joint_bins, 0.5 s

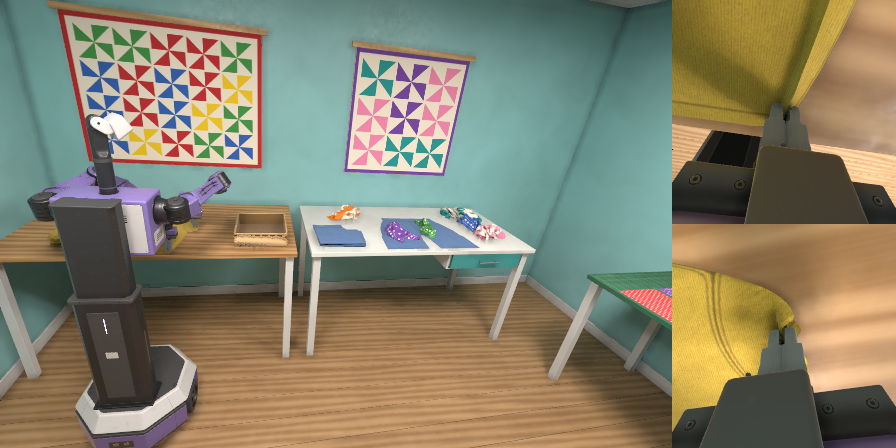R joints 107 32 48 92 -80 -54 75, 600 -174 18, 34 1 -94, 4 -100 0, 3. L joints 102 -7 66 104 75 74 -91, 290 -113 14, 0 0 -100, 4 -100 0, 5. Torso joints 709. Base. Camera -1315 -672 881, 90 -18 -39, -15 -98 9

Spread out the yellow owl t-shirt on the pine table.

128 128 128 128 128 128 128 15 127 129 128 128 129 128 126 0 128 128 128 128
